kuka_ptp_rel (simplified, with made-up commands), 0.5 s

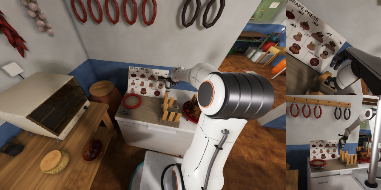R joints -6 17 105 -17 23 10, 704 79 1037, 1 0 -100, 100 0 1, 38, tips 22 37 176, 33 96 178, 9 96 177, -14 58 93, -30 56 85. Torso joints 569. Base. Head 12 46. Camera 21 173 1636, 68 14 -72, 20 -98 0

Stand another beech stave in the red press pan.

PTP_REL {A1 -0.03, A2 2.07, A3 0.61, A4 -0.78, A5 -2.39, A6 2.07}
GRIP(19.0)
SET_thumb({thumb_x -0.1, thumb_y 11.3, thumb_z 0.0})
SET_index({index_x 0.0, index_y -10.7, index_z 0.0})
SET_middle({middle_x 0.0, middle_y -11.0, middle_z 0.0})
